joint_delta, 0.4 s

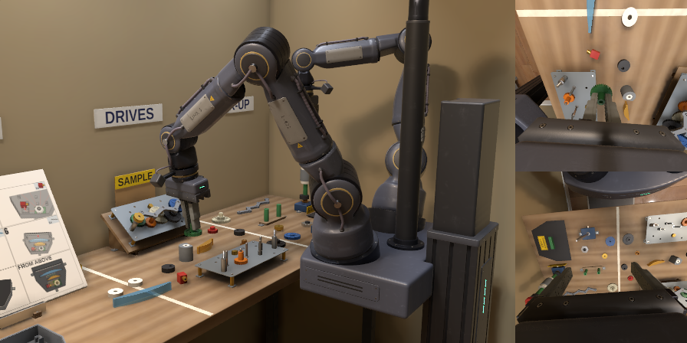R joints -20 7 11 101 -19 83 35, 356 -125 301, 0 0 -100, 0 100 0, 110. L joints 33 17 20 109 -19 55 -98, 394 307 130, -1 -17 -99, 100 -9 1, 13. Torso joints 515. Camera -516 1254 524, 59 -78 -20, -80 -60 0

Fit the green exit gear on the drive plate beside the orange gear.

R500501500499500500500500 L520431518642497454384487
